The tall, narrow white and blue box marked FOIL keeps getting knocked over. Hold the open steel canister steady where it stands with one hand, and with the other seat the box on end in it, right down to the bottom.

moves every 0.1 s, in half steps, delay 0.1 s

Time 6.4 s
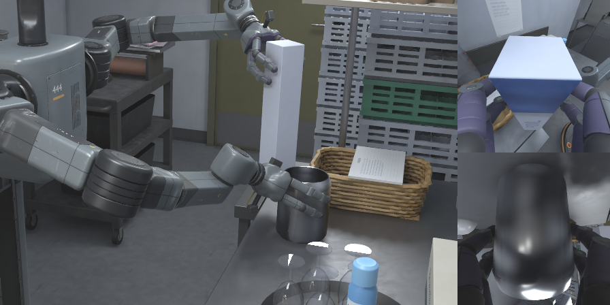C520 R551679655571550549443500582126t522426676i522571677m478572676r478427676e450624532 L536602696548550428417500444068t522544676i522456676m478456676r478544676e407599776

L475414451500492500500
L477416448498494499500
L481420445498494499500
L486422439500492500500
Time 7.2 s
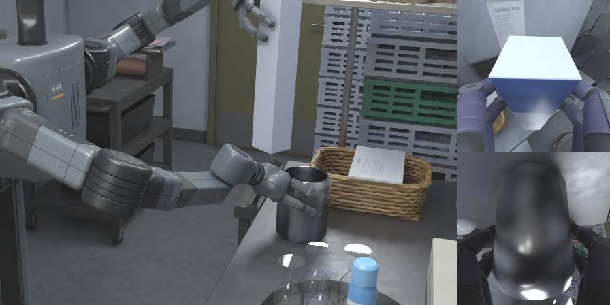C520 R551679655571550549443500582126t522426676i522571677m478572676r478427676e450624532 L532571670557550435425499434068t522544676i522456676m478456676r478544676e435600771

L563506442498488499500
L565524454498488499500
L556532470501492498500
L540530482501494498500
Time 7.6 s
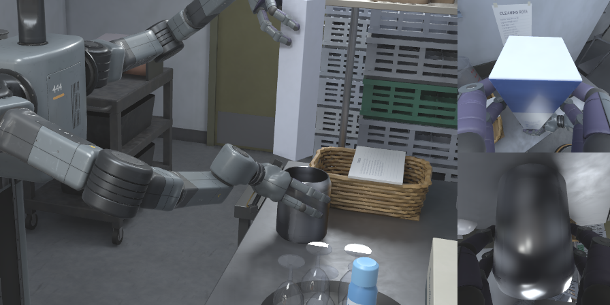C520 R551680655571550549443500582126t522426676i522571677m478572676r478427676e450623532 L547574658562550440431499428068t522544676i522456676m478456676r478544676e452603764

L523524492
L508516498
L500504500
hold
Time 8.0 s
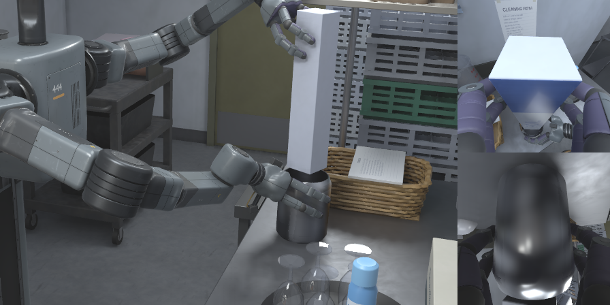C520 R551680655571550549443500583126t522426676i522571677m478572676r478427676e450623532 L552580656564550441433499426068t522544676i522456676m478456676r478544676e453604763

hold
hold
hold
L493492501
hold
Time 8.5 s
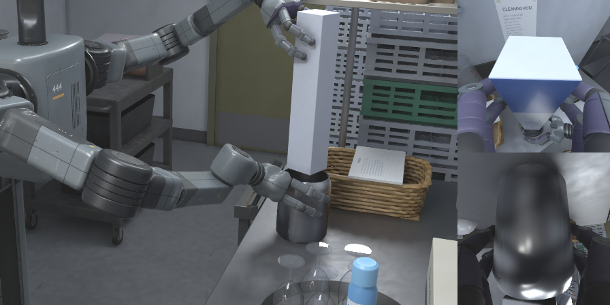C520 R551680655571550549443500582126t522426676i522571677m478572676r478427676e450623532 L552580656564550441433500426068t522544676i522456676m478456676r478544676e453604763

hold
hold
hold
L497502501
L497508501
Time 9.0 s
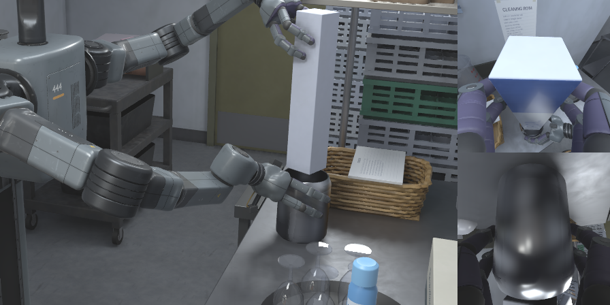C520 R551680655571550549443500582126t522426676i522571677m478572676r478427676e450623532 L552580656564550441433500426068t522544676i522456676m478456676r478544676e452604764

L497518501
L496526500
L496538500
L497548501
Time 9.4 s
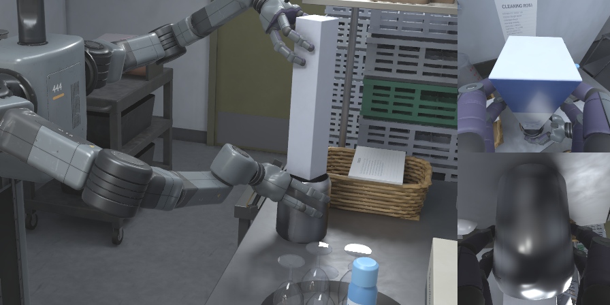C520 R551680655571550549443500582126t522426676i522571677m478572676r478427676e450623532 L552586656564550441433500426068t522544676i522456676m478456676r478544676e449604766

L497566501
L497582501
L496588500
L497588498
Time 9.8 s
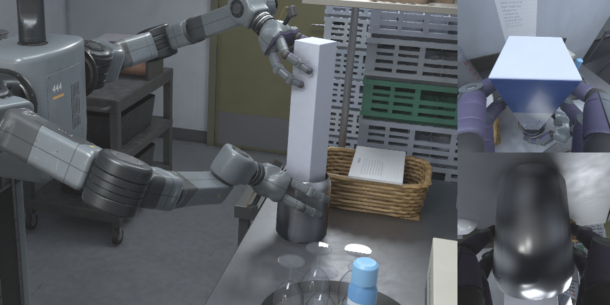C520 R551680655571550549443500582126t522426676i522571677m478572676r478427676e450623532 L552602656564550442433500426068t522544676i522456676m478456676r478544676e441604769

L497582498
L496576500
L497556501
L497536501
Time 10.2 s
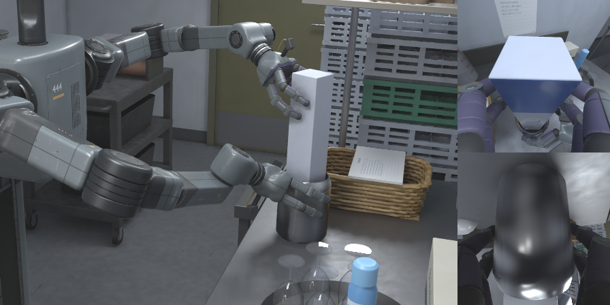C520 R551680655571550549443500582126t522426676i522571677m478572676r478427676e450623532 L552621656564550441433500426068t522544676i522456676m478456676r478544676e437603771

L497518501
L496510500
hold
hold
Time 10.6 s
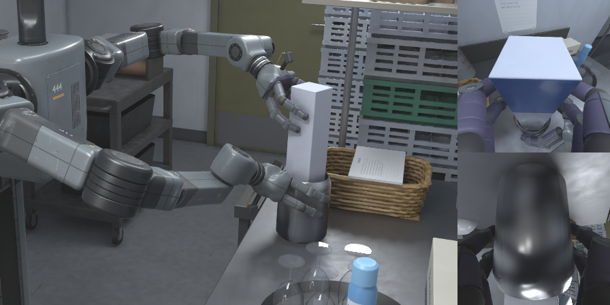C520 R551680655571550549443500582126t522426676i522571677m478572676r478427676e450623532 L552626656564550441433500426068t522544676i522456676m478456676r478544676e436603771

Rt500508502i500487502m500487502r500513502 L498498499t500492499i500512498m500512498r500488498
Rt500501500i500500501m500500501r500501500 L499496497t500501500i500501500m500501500r500500501
Rt500499500i500502500m500501500r500499500 L498496499t500502500i500499500m500499500r500501500
Rt500497500i500502500m500502500r500497500 Lt500503500i500498500m500498500r500502500
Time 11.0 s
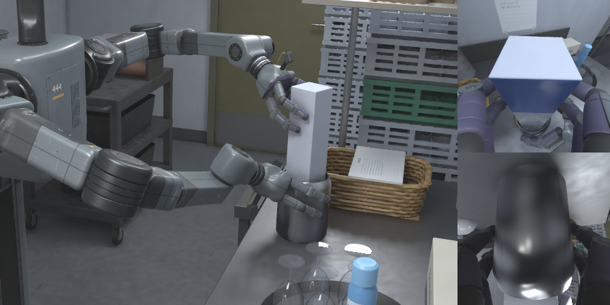C520 R551680655571550549443500582129t522425676i522574677m478574676r478426676e450624532 L552626656564550441433500426072t522546676i522455676m478454676r478546676e437603771

Rt500496500i500503500m500503500r500496500 Lt500503500i500497500m500497500r500503500
Rt500492500i500508500m500508500r500492500 Lt500507500i500493500m500493500r500507500
Rt500492500i500512500m500512500r500490500 Lt500514500i500483500m500483500r500515500
Rt500493500r500492500 L497500501t500521500i500475499m500476499r500522500
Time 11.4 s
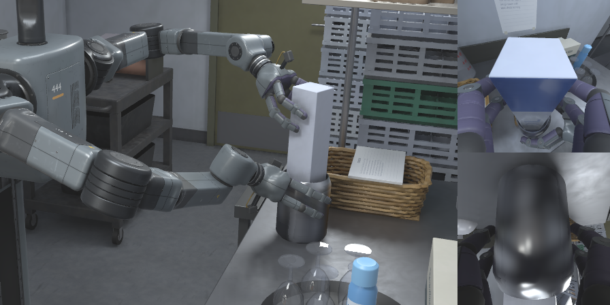C520 R551680655571550549443500582146t522417676i522582677m478583676r478417676e450624532 L552625656564550441433500426088t522554676i522447676m478447676r478553676e437603771

R494494494t500496500 L493496505t500524500i500475500m500475500r500525500
R484486488i500502500m500501500 L487490511m500484500
R468476479 L474480522i500493500m500493500r500509499e466488511
R455468470 L461470533e446480513
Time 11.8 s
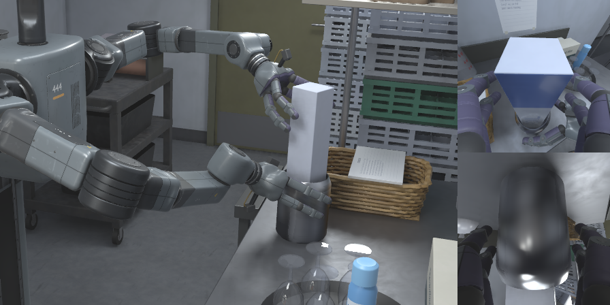C520 R547677652572550549444500583151t522413676i522588676m478587676r478413676e448622528 L549623659564550442433500426136t522577676i522422676m478423676r478577676e432601772

R446462462 L451462541e429474515
R439454458 L447460546
R435456456 L446458547
R437454457 L446458547
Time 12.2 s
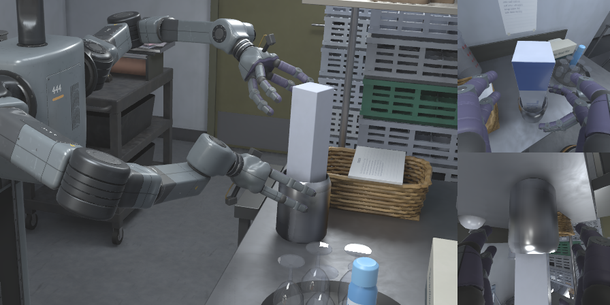C520 R534667643572550549444500583151t522413676i522588676m478587676r478413676e440617516 L538614669564550442433500426137t522578676i522422676m478423676r478577676e415595775

R439458458e453460448 L448458547
R442460460e456462456 L453462542
R458470469e463480468 L464472530
R474484481 L477484519
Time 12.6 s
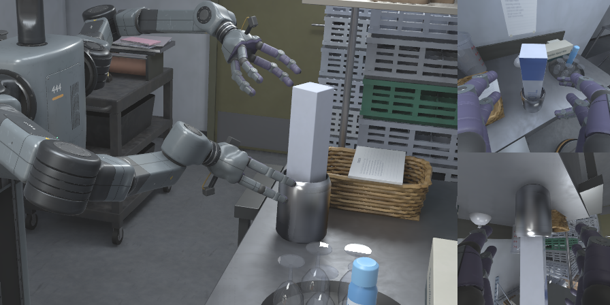C520 R522659635572550549444500583151t522413676i522588676m478587676r478413676e430611506 L527606678564550442433500426137t522578676i522422676m478423676r478577676e398593775

R491492492 L492494509
hold
hold
hold
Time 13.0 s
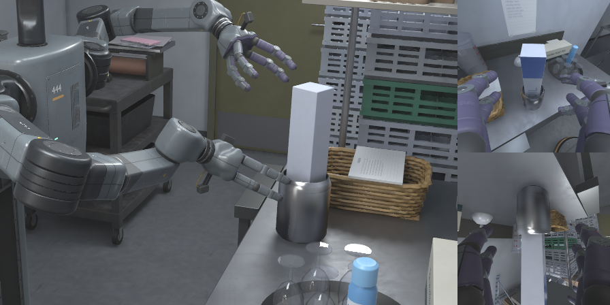C520 R521658634571550549443500582151t522413676i522588676m478587676r478413676e429610505 L526605679564550441433500426137t522578676i522422676m478423676r478577676e397593775

R498500499
hold
hold
L502502501
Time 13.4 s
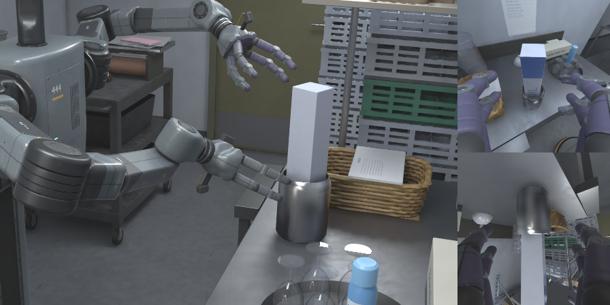C520 R520658634572550549443500582151t522413676i522588676m478587676r478413676e429610505 L526605679564550441433500426137t522578676i522422676m478423676r478577676e397593775

R498500499 L502502501
hold
hold
hold
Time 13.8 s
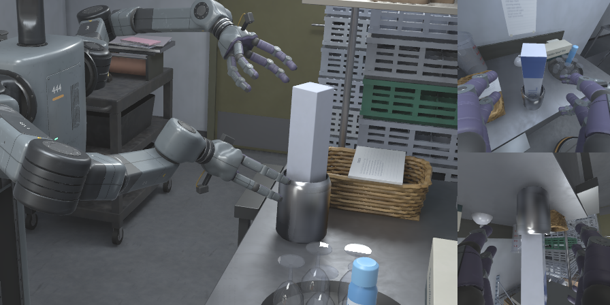C520 R520658634572550549443500582151t522413676i522588676m478587676r478413676e428610505 L526606679564550441433500426137t522578676i522422676m478423676r478577676e397593775

hold
hold
hold
hold
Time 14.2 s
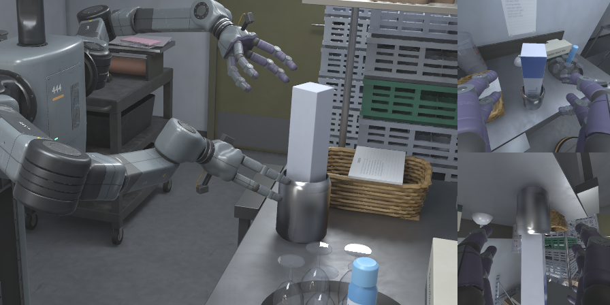C520 R520658634571550549443500582151t522413676i522588676m478587676r478413676e428610505 L526606679564550441433500426137t522578676i522422676m478423676r478577676e397593775

hold
hold
hold
hold
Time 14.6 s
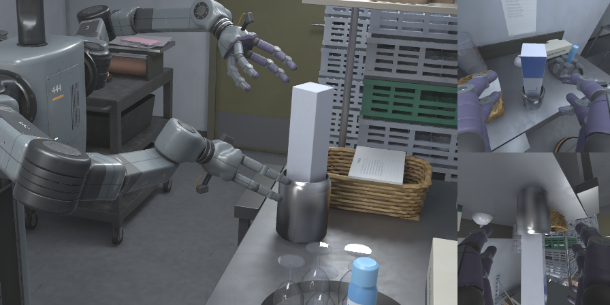C520 R520658634571550549443500582151t522413676i522588676m478587676r478413676e428610505 L526606679564550441433500426137t522578676i522422676m478423676r478577676e397593775

done
